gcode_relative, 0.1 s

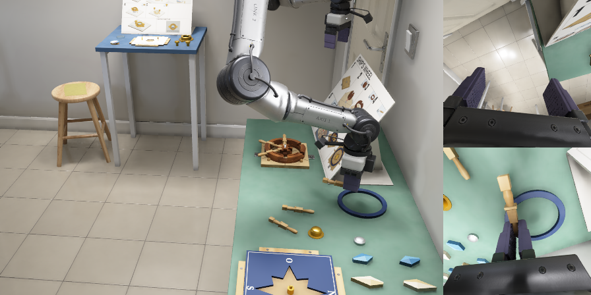R 295 -388 76, 0 0 -100, 38 92 0, 8. L 320 240 279, 0 -1 -100, -56 -83 1, 94. Base. Camera 27 -1455 770, -6 87 -49, 100 7 0

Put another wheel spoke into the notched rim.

T1 G91 G1 X-13.4 Y18.1 Z-0.5 A0.0 B0.0 C-6.0 S0.3
